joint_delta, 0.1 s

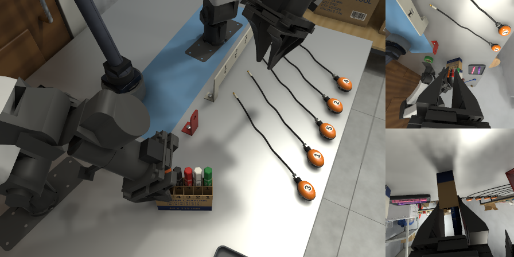R joints 35 -36 152 19 90 0, 265 -154 59, 57 41 -71, -58 81 0, 34. L joints 29 3 87 81 58 -71, 298 106 188, -15 -52 -84, 98 -22 -3, 23. Camera 451 -304 571, -36 45 -82, 80 60 -2

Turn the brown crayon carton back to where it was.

R500503500500500500526 L500500500500500500499
